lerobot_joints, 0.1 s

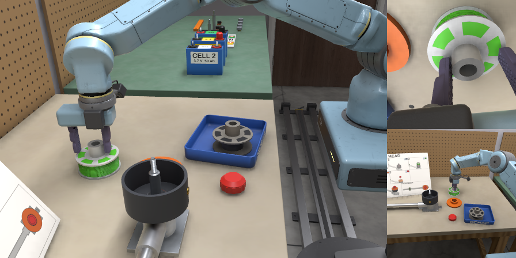R joints -19 59 16 57 -36 77 -85, 667 297 51, 0 1 -100, 99 11 1, 51. Torso joints 513. Camera 382 917 426, 14 -87 -46, -99 -14 -3
{"j1.pos": -19.3, "j2.pos": 58.8, "j3.pos": 15.5, "j4.pos": 57.2, "j5.pos": -35.8, "j6.pos": 76.9, "j7.pos": -84.6, "grip.pos": 70, "t1.pos": 513.0}

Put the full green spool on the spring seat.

{"j1.pos": -19.4, "j2.pos": 58.8, "j3.pos": 15.5, "j4.pos": 57.1, "j5.pos": -35.8, "j6.pos": 77.0, "j7.pos": -84.6, "grip.pos": 15, "t1.pos": 513.0}
